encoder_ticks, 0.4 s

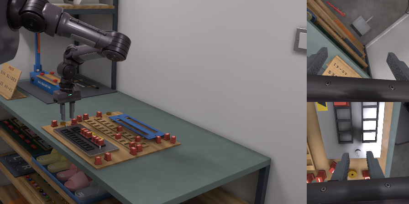R joints 33 68 -66 123 -74 -32 86, 294 -255 78, 0 0 -100, -76 65 0, 31. L joints -28 130 31 111 -72 30 136, 443 319 364, 0 0 -100, 0 100 0, 110. Torso joints 884. Base. Camera -1255 -801 683, 95 10 -31, 13 -99 5
2424,2819,1296,3446,1210,1682,3030,31,1727,3529,2395,3314,1229,2392,3601,110,884,0,0,2048

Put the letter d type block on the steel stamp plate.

2603,2634,1141,3356,1150,1684,3140,31,1731,3526,2396,3319,1227,2392,3603,110,884,0,0,2048
